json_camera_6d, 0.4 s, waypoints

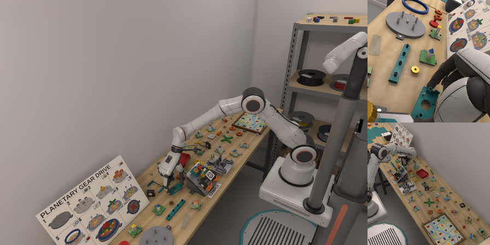R -45 350 1274, 20 89 41, -74 41 -53, 43, tips 21 23 177, 21 111 178, 9 62 95, -14 58 84, -30 58 76. Base. Camera 1004, -8 -84 -54
{"arm": {"position": [-0.045, 0.350, 1.274], "rotation": [0.640, 0.197, -0.743, -0.742, 0.412, -0.529], "gripper": 0.043, "thumb": [0.021, 0.023, 0.177], "index": [0.021, 0.111, 0.178], "middle": [0.009, 0.062, 0.095], "ring": [-0.014, 0.058, 0.084], "little": [-0.030, 0.058, 0.076]}, "base": [0.000, 0.000, 0.000]}

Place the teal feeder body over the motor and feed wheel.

{"arm": {"position": [-0.047, 0.331, 1.263], "rotation": [0.640, 0.197, -0.742, -0.741, 0.412, -0.530], "gripper": 0.028, "thumb": [0.022, 0.035, 0.175], "index": [0.022, 0.100, 0.177], "middle": [0.009, 0.063, 0.090], "ring": [-0.014, 0.060, 0.080], "little": [-0.030, 0.059, 0.072]}, "base": [0.000, 0.000, 0.000]}
